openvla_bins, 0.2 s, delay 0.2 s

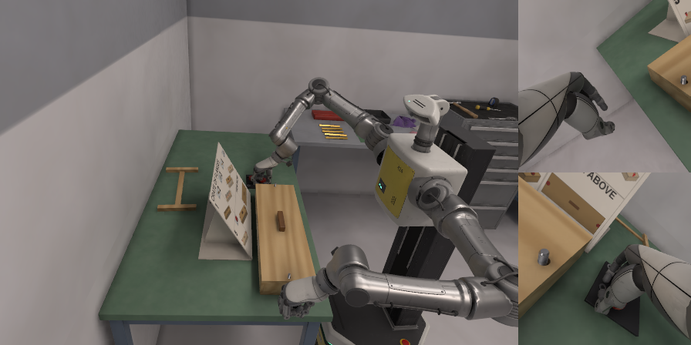R 9 61 1583, -10 86 50, -99 -2 -16, 6, tips 17 34 122, 19 67 123, 7 47 80, -11 43 72. L 93 379 875, -7 86 51, 100 5 5, 14, tips 15 -29 134, 16 -72 135, 7 -47 80, -11 -43 71. Base. Camera 866, 7 -86 -51

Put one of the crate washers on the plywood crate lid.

128 128 128 128 128 128 0 129 129 128 128 126 127 128 128 128 128 128 128 128 128 128 128 128 128 34 128 128 128 128 128 128 128 128 128 128 128 128 128 128 128
